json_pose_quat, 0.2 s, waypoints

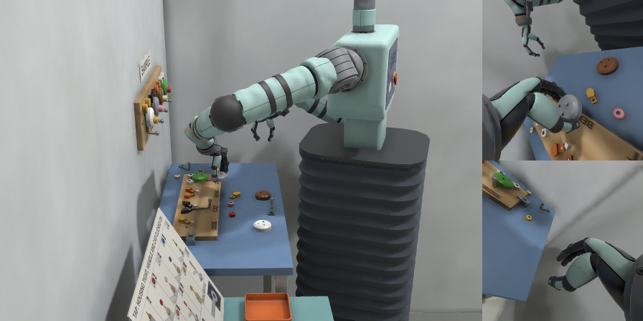R 361 -197 935, 0 0 -100, 100 0 0, 31, tips 12 17 104, 20 61 105, 5 61 105. L 399 146 921, 1 0 -100, 6 100 0, 45, tips 13 -11 104, 20 -69 105, 5 -68 105. Base. Camera -243 1709 1639, 32 -87 -37, -94 -34 -1
{"right": {"position": [0.361, -0.197, 0.935], "rotation": [0.000, -0.706, -0.709, -0.001], "gripper": 0.031, "thumb": [0.012, 0.017, 0.104], "index": [0.020, 0.061, 0.105], "middle": [0.005, 0.061, 0.105]}, "left": {"position": [0.399, 0.146, 0.921], "rotation": [0.005, 0.028, 1.000, 0.000], "gripper": 0.045, "thumb": [0.013, -0.011, 0.104], "index": [0.020, -0.069, 0.105], "middle": [0.005, -0.068, 0.105]}, "base": [0.000, 0.000, 0.000]}

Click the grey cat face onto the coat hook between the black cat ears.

{"right": {"position": [0.362, -0.197, 0.935], "rotation": [0.000, -0.706, -0.708, -0.001]}, "left": {"position": [0.411, 0.204, 0.920], "rotation": [0.005, -0.074, 0.997, 0.001], "gripper": 0.030, "thumb": [0.014, -0.031, 0.101], "index": [0.019, -0.060, 0.105], "middle": [0.005, -0.058, 0.103]}}
